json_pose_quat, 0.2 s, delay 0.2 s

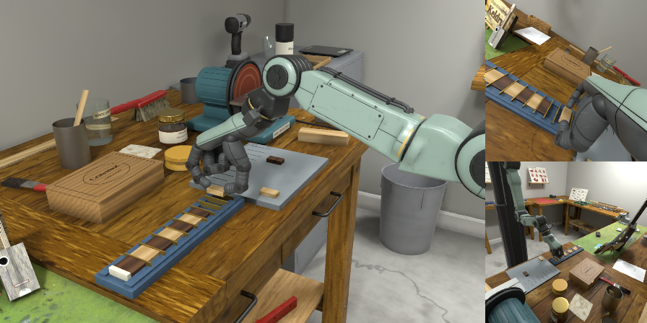R 640 30 48, -2 13 -99, 100 5 -1, 18, tips 22 30 129, 23 81 131, 8 54 76, -13 52 68. Base. Camera 151 649 463, 52 -75 -41, -83 -56 -2
{"arm": {"position": [0.640, 0.030, 0.048], "rotation": [0.050, -0.688, -0.723, -0.042], "gripper": 0.018, "thumb": [0.022, 0.030, 0.129], "index": [0.023, 0.081, 0.131], "middle": [0.008, 0.054, 0.076], "ring": [-0.013, 0.052, 0.068]}, "base": [0.000, 0.000, 0.000]}

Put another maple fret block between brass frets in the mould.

{"arm": {"position": [0.647, 0.061, 0.039], "rotation": [0.051, -0.687, -0.723, -0.048], "gripper": 0.003, "thumb": [0.023, 0.040, 0.126], "index": [0.024, 0.072, 0.127], "middle": [0.008, 0.053, 0.076]}}
